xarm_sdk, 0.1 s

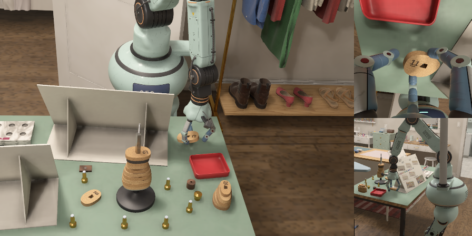R 358 133 55, 0 0 -100, -32 -95 0, 60, tips 0 -37 146, 34 19 147, -34 19 147. Base. Camera 1527 -155 991, -80 15 -58, 12 99 9
arm.set_servo_cartesian([357.8, 133.4, 55.2, -179.9, -0.3, -18.5])
arm.set_gripper_position(359)
arm.move_thumb(0.0, -36.7, 146.5)
arm.move_index(33.5, 18.8, 146.5)
arm.move_middle(-33.8, 19.1, 146.7)
base.move(0.0, 0.0, 0.0)

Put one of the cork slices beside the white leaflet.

arm.set_servo_cartesian([357.0, 134.0, 51.7, -179.9, -0.3, -18.5])
arm.set_gripper_position(272)
arm.move_thumb(0.0, -36.9, 146.5)
arm.move_index(15.5, 15.8, 142.5)
arm.move_middle(-15.0, 16.1, 142.6)
